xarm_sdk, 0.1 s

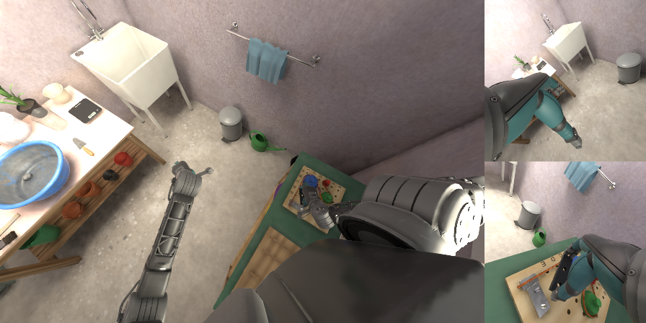R 88 -367 109, -4 -6 -100, 72 -70 2, 82, tips 15 0 124, 24 97 127, 6 96 125, -10 43 56. L 508 -4 281, 0 0 -100, -100 0 0, 96, tips 15 12 123, 21 -106 124, 4 -106 125, -13 -107 122. Base. Camera 201 -37 972, 27 -24 -93, -67 -74 0
right.set_servo_cartesian([88.4, -367.4, 108.5, 179.1, 4.3, 45.8])
right.set_gripper_position(727)
right.move_thumb(15.1, -0.3, 124.5)
right.move_index(23.8, 97.2, 126.7)
right.move_middle(6.5, 96.4, 125.1)
right.move_ring(-9.8, 43.0, 56.0)
left.set_servo_cartesian([507.6, -3.8, 280.9, 180.0, 0.0, -90.0])
left.set_gripper_position(850)
left.move_thumb(15.0, 12.0, 123.1)
left.move_index(21.1, -105.6, 124.2)
left.move_middle(4.0, -106.2, 125.3)
left.move_ring(-12.6, -106.9, 121.5)
base.move(0.0, 0.0, 0.0)

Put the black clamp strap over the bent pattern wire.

right.set_servo_cartesian([87.1, -362.5, 108.4, 179.0, 4.0, 55.2])
right.set_gripper_position(594)
right.move_thumb(16.6, 35.7, 121.5)
right.move_index(22.3, 83.5, 128.9)
right.move_middle(6.4, 74.7, 123.1)
right.move_ring(-9.8, 43.1, 56.0)
left.set_servo_cartesian([507.9, -3.8, 280.6, 180.0, 0.0, -90.0])
base.move(-0.1, 0.2, 0.0)
